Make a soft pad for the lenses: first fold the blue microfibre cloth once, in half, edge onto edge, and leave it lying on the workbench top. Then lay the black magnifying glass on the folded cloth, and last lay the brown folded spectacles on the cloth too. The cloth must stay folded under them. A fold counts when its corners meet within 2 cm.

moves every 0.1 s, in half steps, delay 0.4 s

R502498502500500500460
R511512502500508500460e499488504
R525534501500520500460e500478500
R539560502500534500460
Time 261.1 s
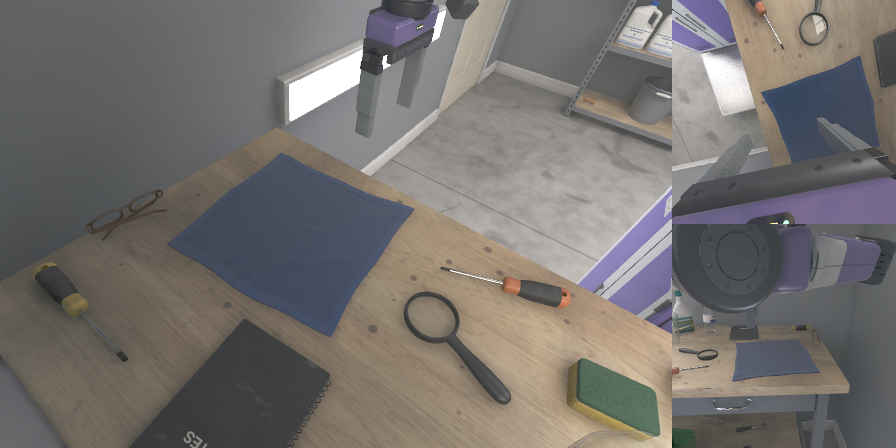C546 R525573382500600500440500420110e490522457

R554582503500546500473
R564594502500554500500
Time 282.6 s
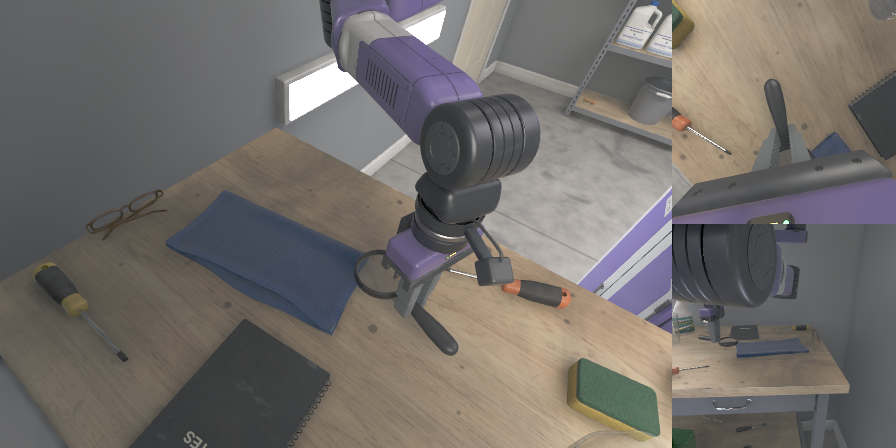C546 R526610324500600500418500442018e508540406

R395492552500496502500
R393492554500496502500
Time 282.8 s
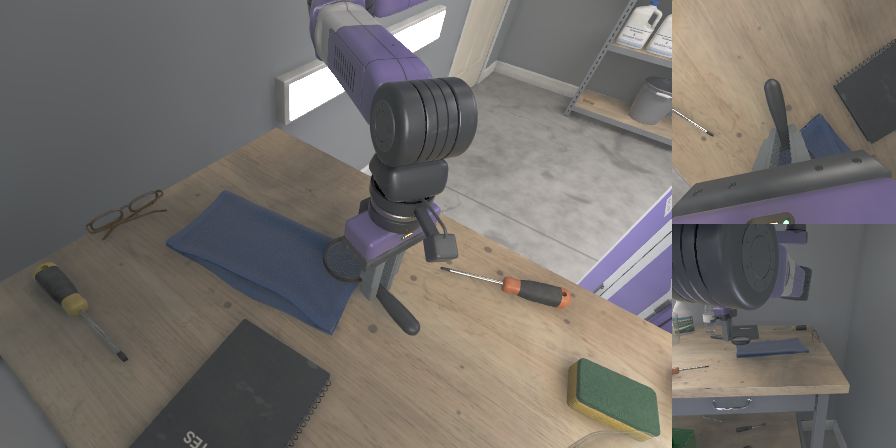C546 R514609330500600500420500440018e504540413

R393492554500496500500
R395496552500496500500
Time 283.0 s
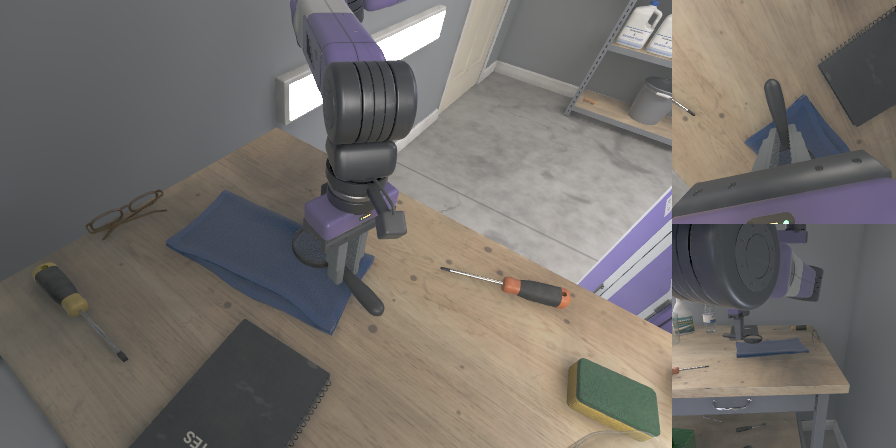C546 R503609336500600500421500439018e500539420

R407512545500494502500
R428532536500494502500
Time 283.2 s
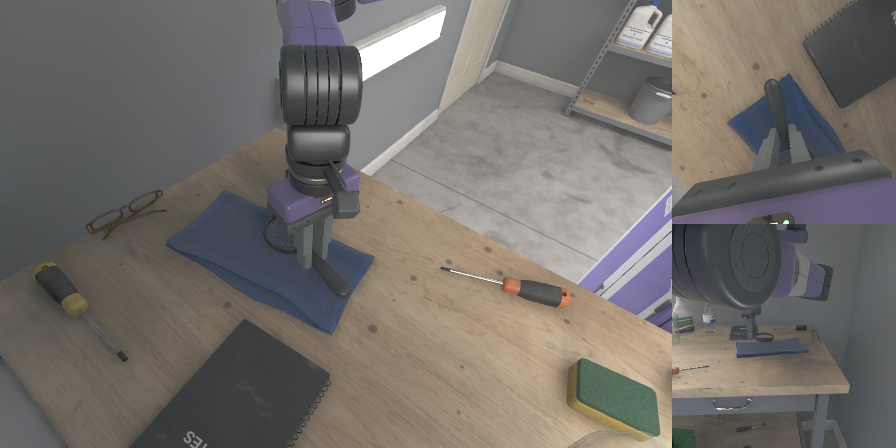C546 R491608342500600500422500438018e497538426

R460546521500494502500
R484550510500494502500
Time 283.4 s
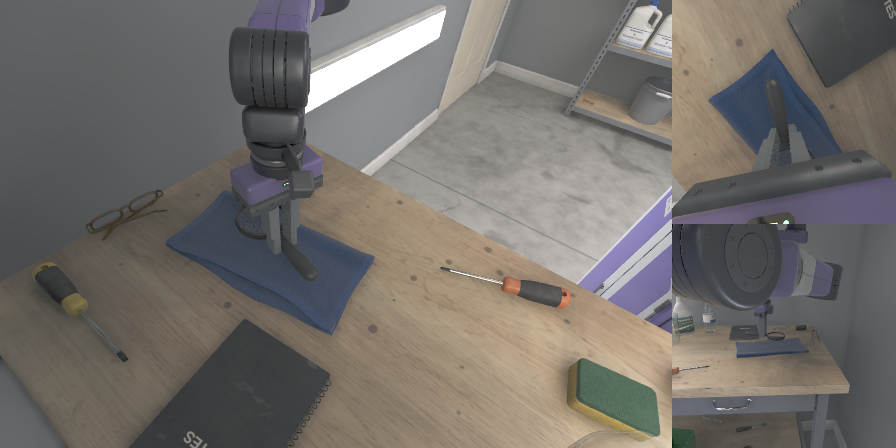C546 R480608348501600500423500436018e495537431

R498538502500494502500
R502522502500496500516
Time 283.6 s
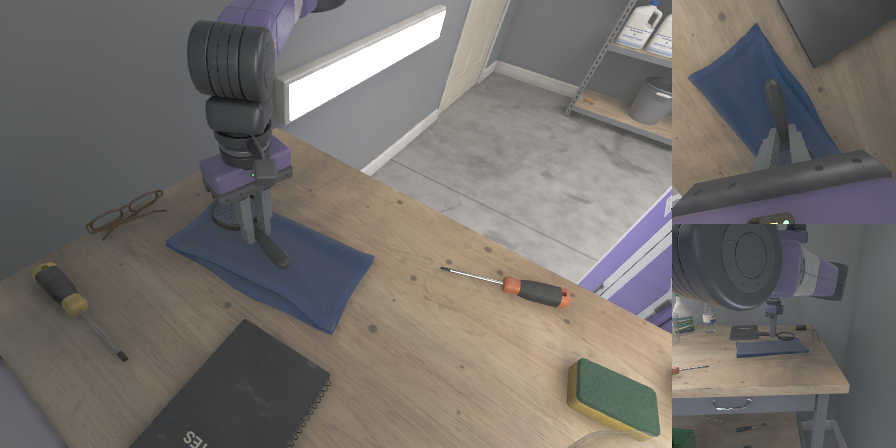C546 R473613351500600500425500434018e495538433

R502506500
hold
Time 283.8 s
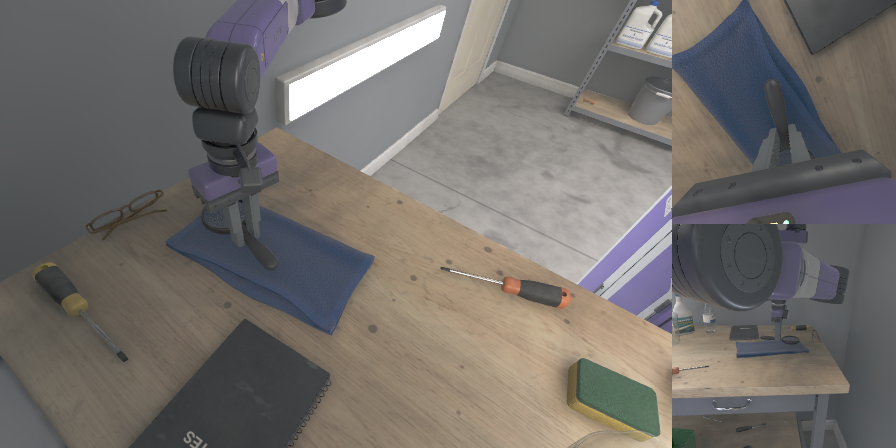C546 R472619352500600500426500433018e495541434

hold
R502498502
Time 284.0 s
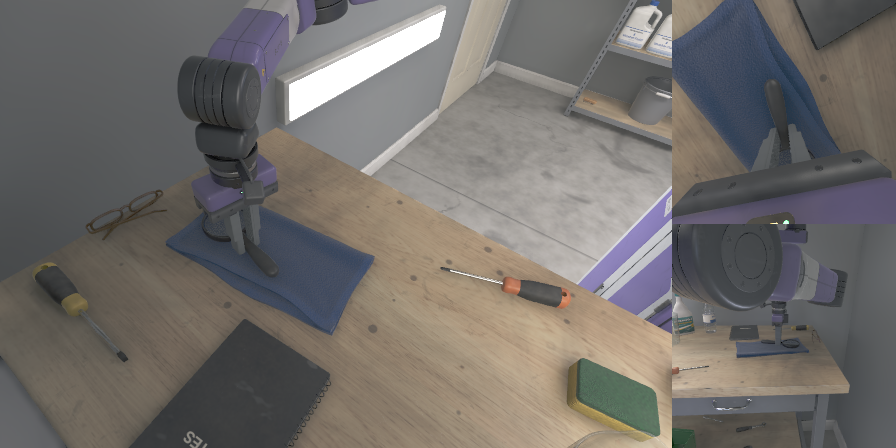C546 R472621352500600500427500432020e496542433

hold
hold
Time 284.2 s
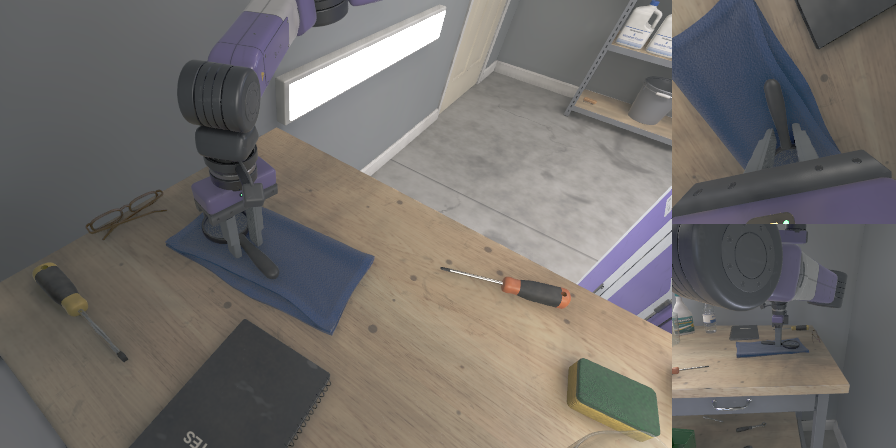C546 R472621352500600500427500432034e496542433

hold
R502470502500504500500e498496502
R500442502500508500500
R485422505500514502500
R467418509501522504527
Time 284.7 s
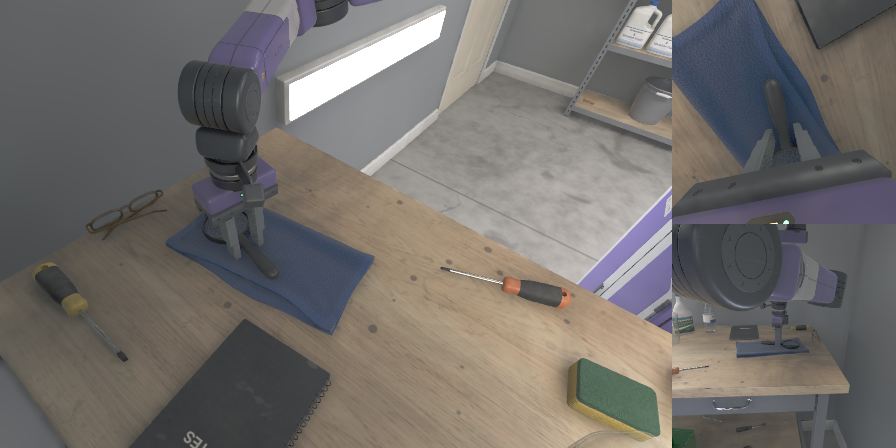C546 R472621352500600500427500432034e496542433

R452440513500536508500
R442466515501550514500
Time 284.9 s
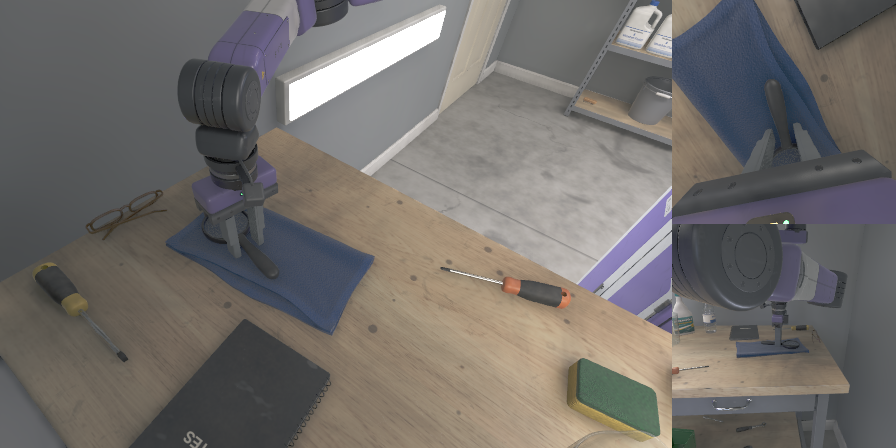C546 R472617352500600500426500433034e495541434

R438484518500558516500
R440492517498560517500
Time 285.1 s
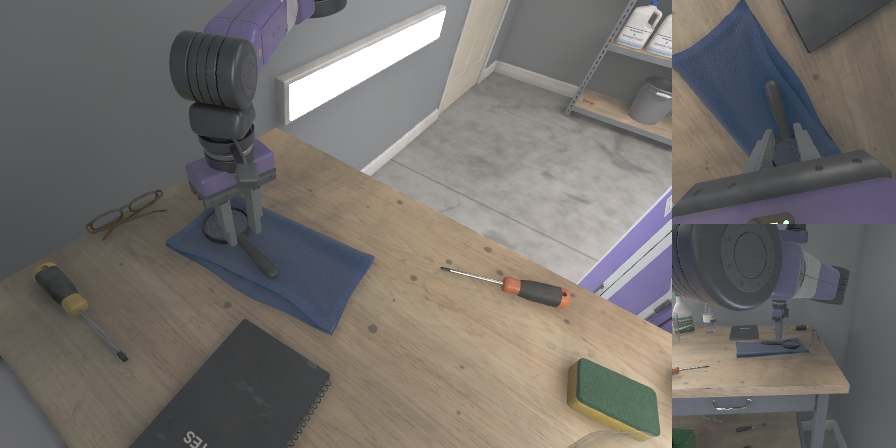C546 R469609353499600500422500438034e494536434

R438496518496560517500
R438496516494558518500
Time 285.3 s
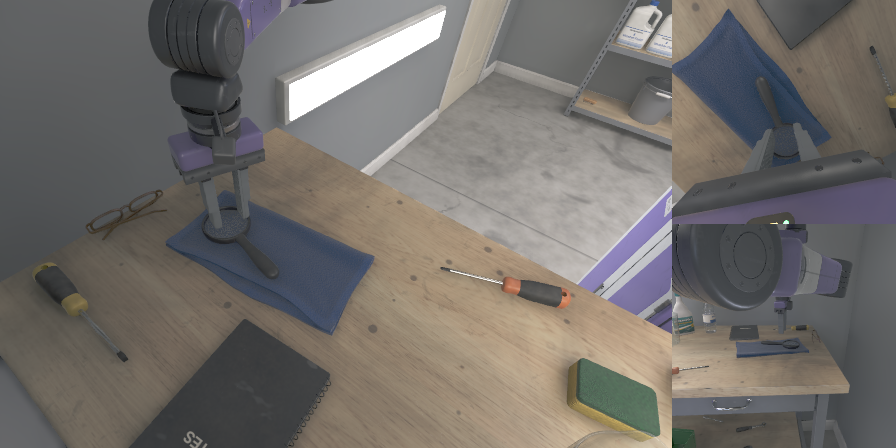C546 R461603355494600501410495456057e494533434

R438496516494558520500
R438496518492558520500
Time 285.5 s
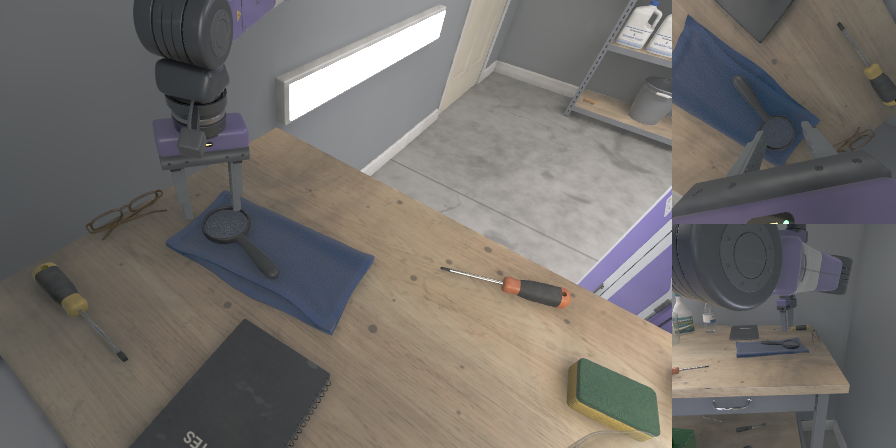C546 R455602357489599503403489477061e494532435

R438496516490558521500
R436498518488558519500
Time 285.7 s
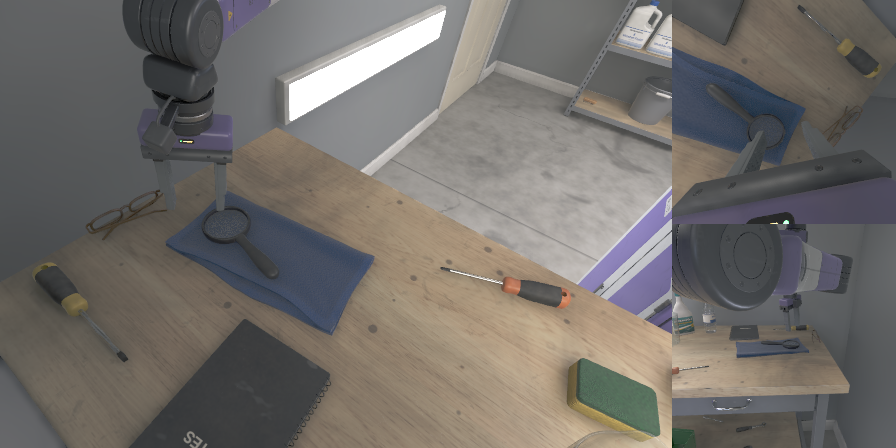C546 R450602358484599503401485494061e494532434

R440496517486556519500
R444496516486550519500
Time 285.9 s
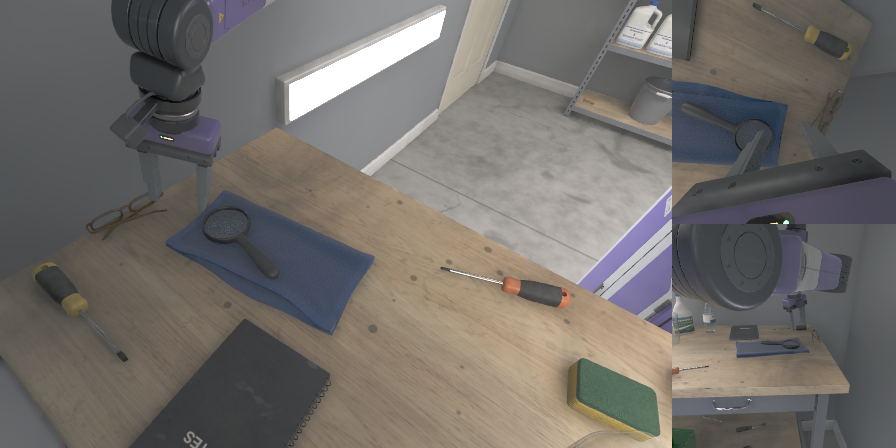C546 R441602360477597506405476521061e494532433

R467496509490530512500
hold
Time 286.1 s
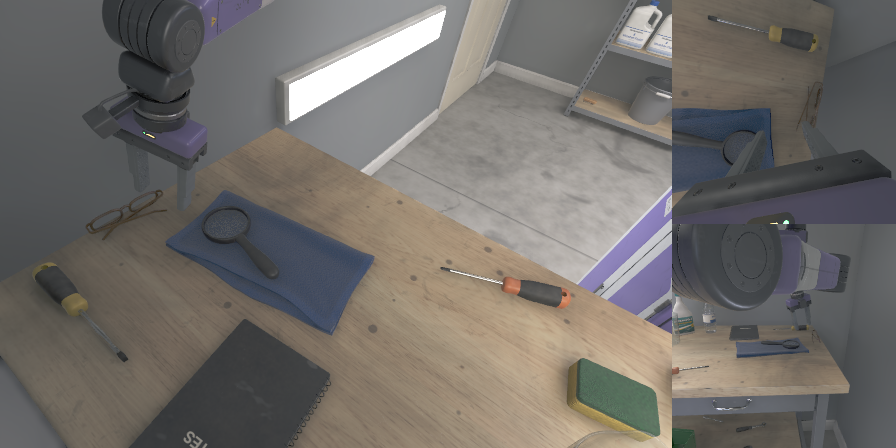C546 R434602362472596507414471543061e494532432

hold
hold
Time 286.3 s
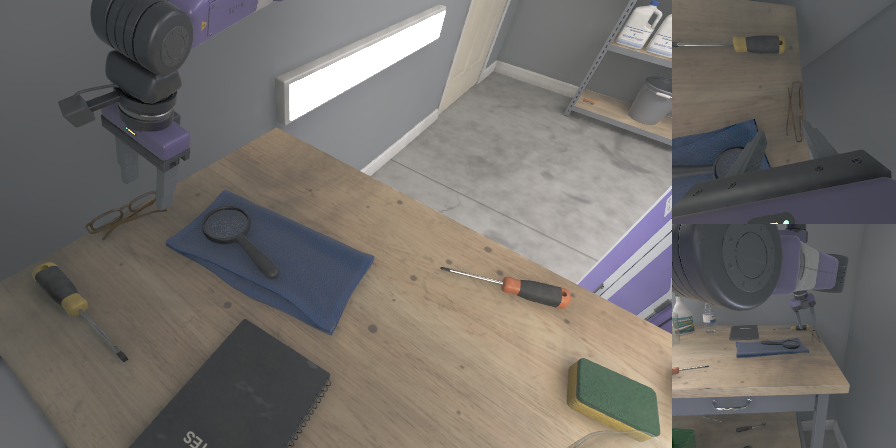C546 R429602364468594508424469556061e495532431

hold
hold
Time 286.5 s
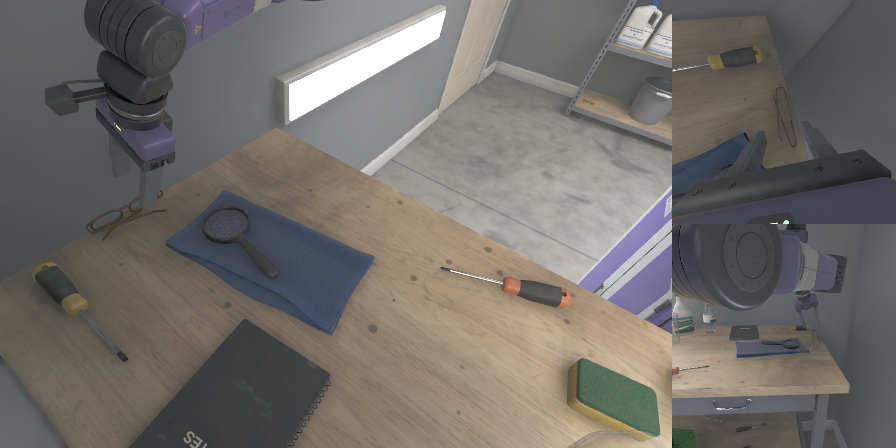C546 R426602364465593509430468564061e495532431

hold
hold
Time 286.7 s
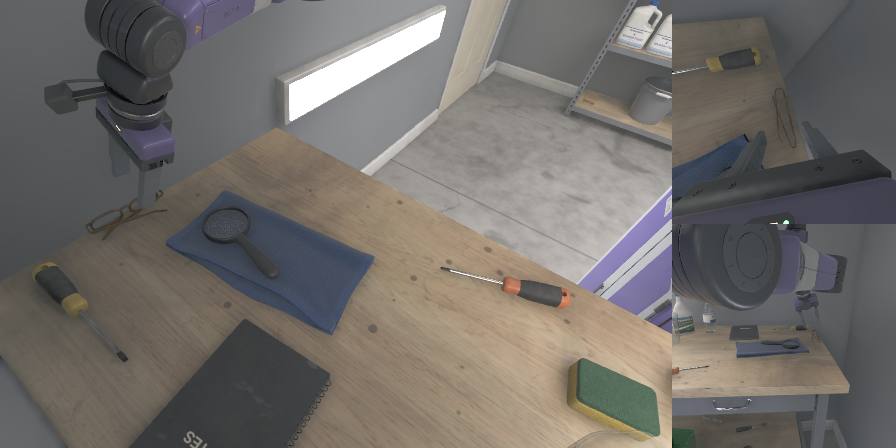C546 R426602364465593509430468563061e495532431

R492526502498498502500
R480554500495496505500
R476568501
R476562503498498502500
R484544503
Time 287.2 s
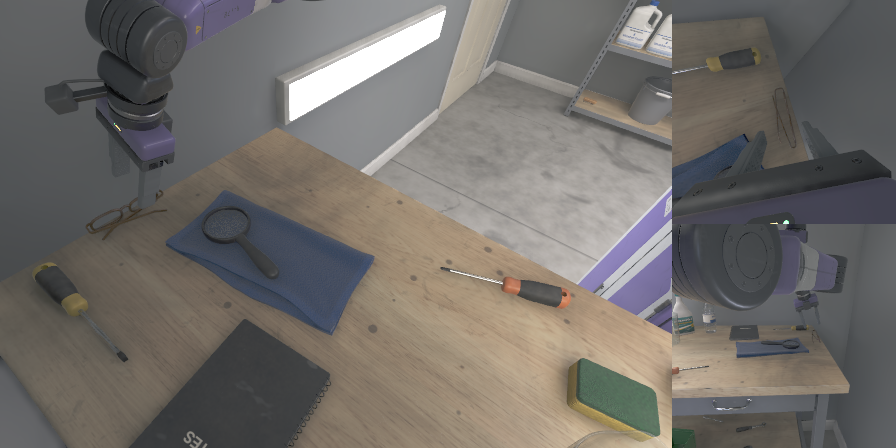C546 R426603364465593508430468563061e495534431

R490522502
R496508501
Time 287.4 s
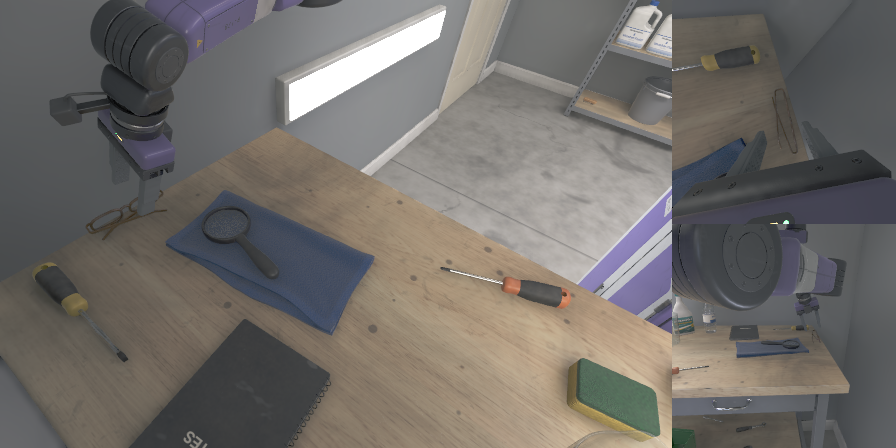C546 R422612364463593506429468563061e496538430

hold
hold
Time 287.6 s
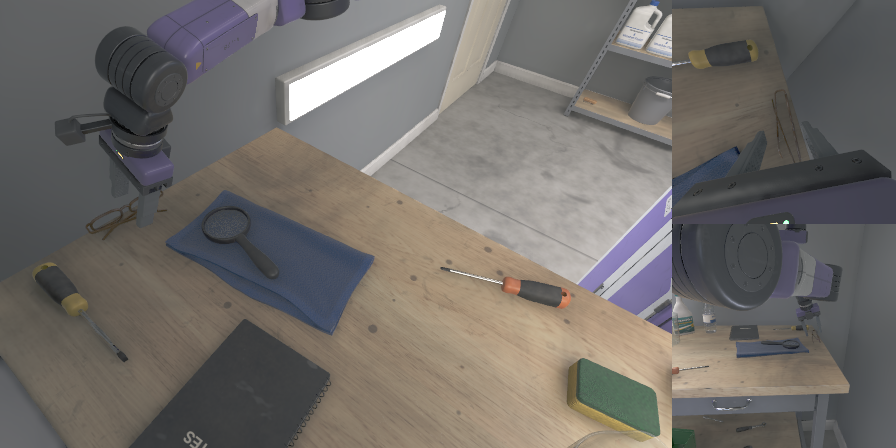C546 R420617365463593506429467563061e497540427

hold
R502496502498500500477
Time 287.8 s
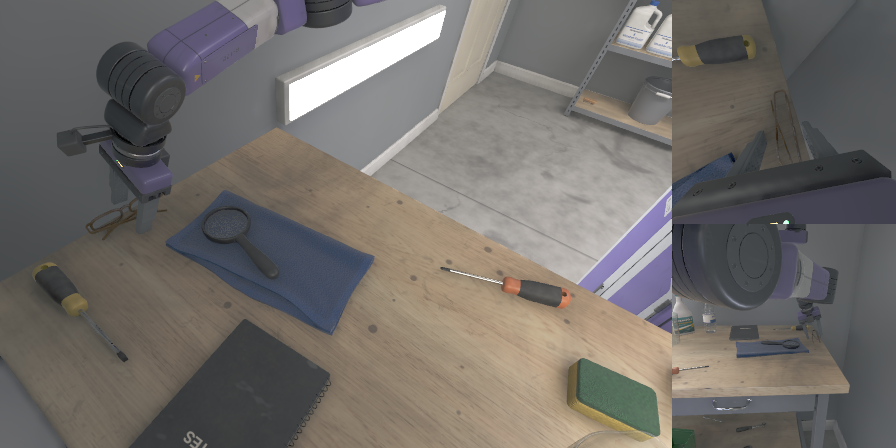C546 R419619365463593506429467563061e498541426

hold
R502496502
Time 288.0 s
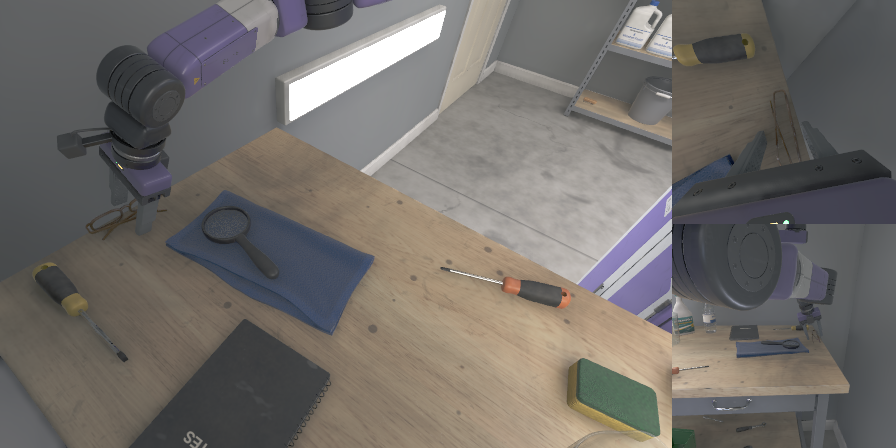C546 R419619365463593506429467563061e498541426

hold
R502496502500498500496
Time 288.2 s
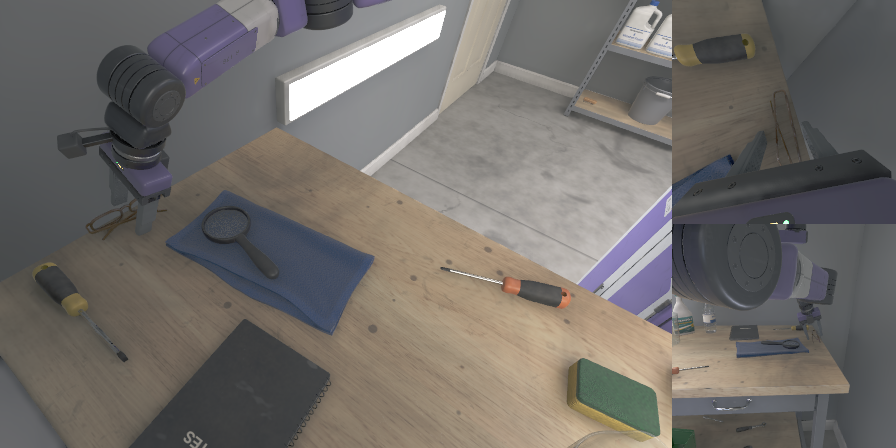C546 R419619365462593505429468563057e498541427

hold
R502494502
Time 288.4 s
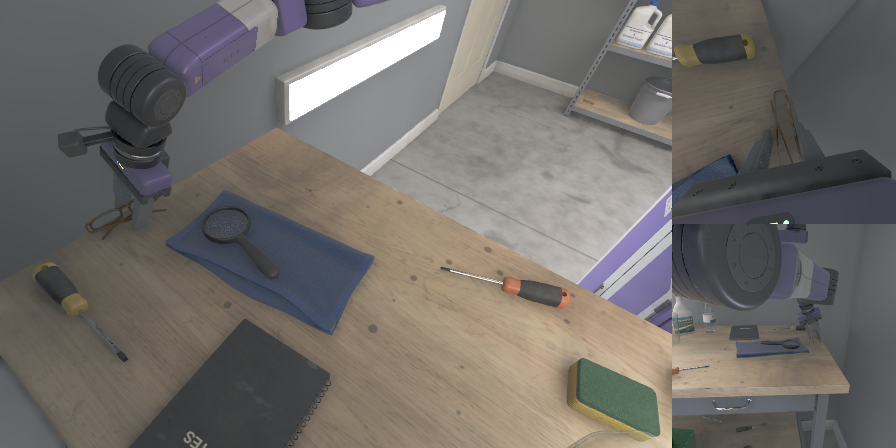C546 R419619365462593505429468563040e497541427

R502480500
R500466500
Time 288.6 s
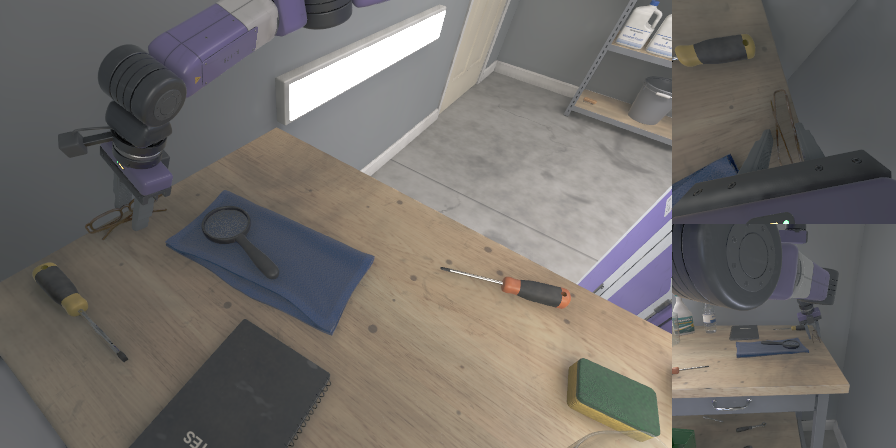C546 R420619365462593505429468562040e497541428

R500456502
R502454502
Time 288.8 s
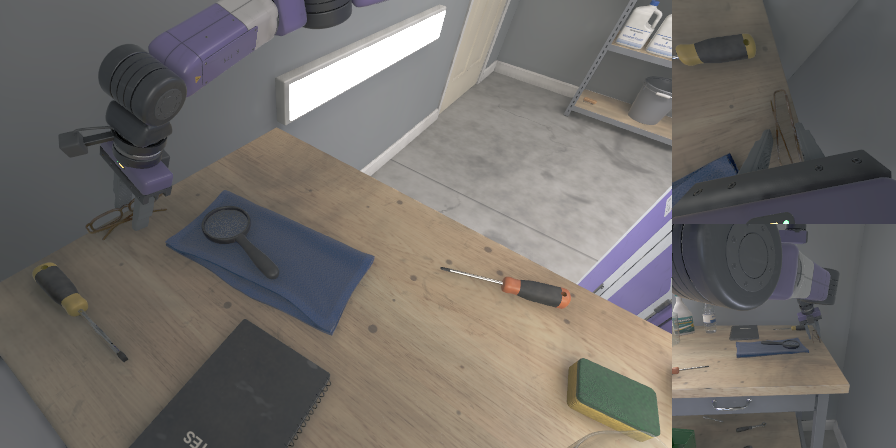C546 R420619365462593505429468562040e497541428

R502462502
R502478502
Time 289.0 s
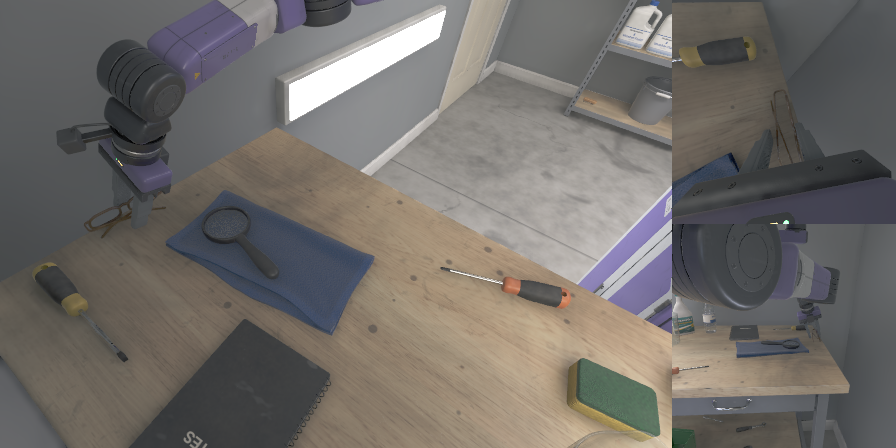C546 R419615365462593505429468562040e497540428

R502490502
hold
